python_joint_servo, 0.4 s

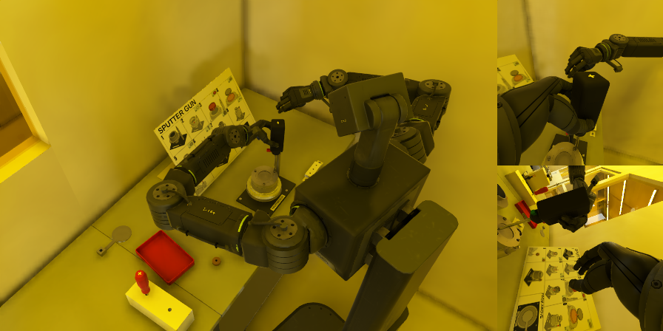R joints 55 76 -65 105 146 -32 -102, 526 -245 275, 56 34 -75, 9 88 47, 16, tips 13 25 105, 19 54 105, 6 54 105, -8 34 55, -17 32 50. L joints 80 26 -92 99 112 -28 23, 439 -126 279, -52 -57 -64, -69 72 -7, 37, tips 13 -15 104, 20 -65 106, 5 -64 105, -9 -36 47, -18 -35 43. Torso joints 846. Base. Camera -237 588 1249, 50 -44 -75, -66 -75 0
right.servo_j([0.963, 1.334, -1.140, 1.839, 2.542, -0.551, -1.780])
right.gripper.move(0.016)
right.move_thumb(0.013, 0.025, 0.105)
right.move_index(0.019, 0.054, 0.105)
right.move_middle(0.006, 0.054, 0.105)
right.move_ring(-0.008, 0.034, 0.055)
right.move_little(-0.017, 0.032, 0.050)
left.servo_j([1.397, 0.455, -1.602, 1.724, 1.962, -0.485, 0.398])
left.gripper.move(0.037)
left.move_thumb(0.013, -0.015, 0.104)
left.move_index(0.020, -0.065, 0.106)
left.move_middle(0.005, -0.064, 0.105)
left.move_ring(-0.009, -0.036, 0.047)
left.move_little(-0.018, -0.035, 0.043)
torso.move(0.846)
base.move(0.000, 0.000, 0.000)

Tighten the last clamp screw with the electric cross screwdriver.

right.servo_j([0.963, 1.335, -1.140, 1.840, 2.542, -0.551, -1.780])
right.move_thumb(0.013, 0.024, 0.104)
right.move_middle(0.006, 0.054, 0.106)
right.move_little(-0.018, 0.032, 0.049)
left.servo_j([1.384, 0.454, -1.602, 1.719, 1.958, -0.483, 0.389])
left.gripper.move(0.022)
left.move_thumb(0.017, -0.038, 0.098)
left.move_index(0.019, -0.051, 0.103)
left.move_middle(0.005, -0.055, 0.102)
left.move_ring(-0.009, -0.035, 0.047)
